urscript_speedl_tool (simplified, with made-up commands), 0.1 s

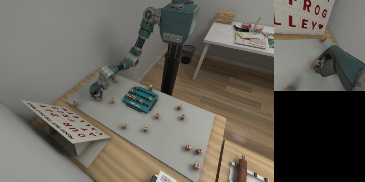R -311 700 585, 0 100 -1, -99 0 -16, 8, tips 15 31 125, 15 64 126, 6 44 74, -10 40 66, -21 39 59. Base. Camera 1572, -3 74 67, 100 4 0

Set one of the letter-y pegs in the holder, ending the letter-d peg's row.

speedl(in_tool([-0.006, -0.004, -0.011, 0.00, 0.00, 0.00]), a=5)
rq_move(255)
set_thumb([0.000, -0.015, -0.008])
set_index([-0.001, 0.023, -0.008])
set_middle([0.000, 0.000, 0.000])
set_ring([0.000, 0.000, 0.000])
set_little([0.000, 0.000, 0.000])
set_base([0.000, 0.000, 0.00])
